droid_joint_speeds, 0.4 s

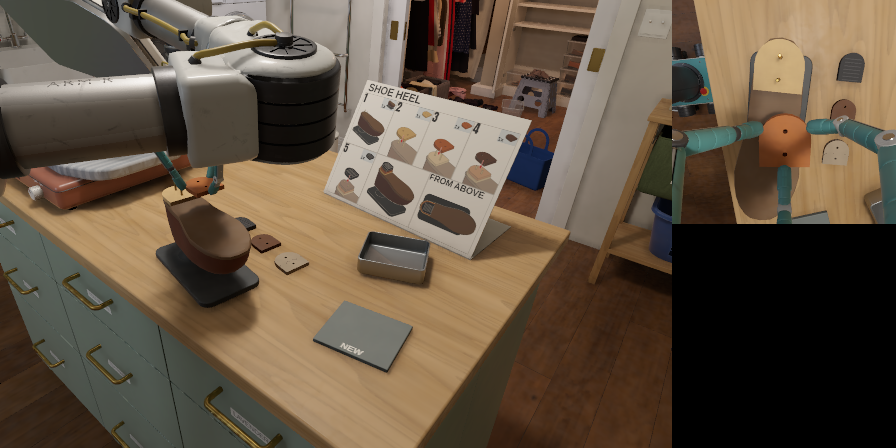R joints 91 36 -82 118 94 -98 119, 498 -69 179, 0 0 -100, 81 -59 0, 51, tips 0 -31 199, 29 16 199, -27 16 199. Torso joints 427. Base. Camera 44 -702 543, 69 51 -51, 61 -79 4

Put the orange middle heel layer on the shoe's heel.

[-0.03, -0.27, -0.02, -0.14, -0.06, 0.03, 0.21, 0.79, 0.000, 0.000, 0.000, 0.000, 0.000, 0.000, 0.000, 0.000, 0.000, 0.000, 0.000, 0.000, 0.000]
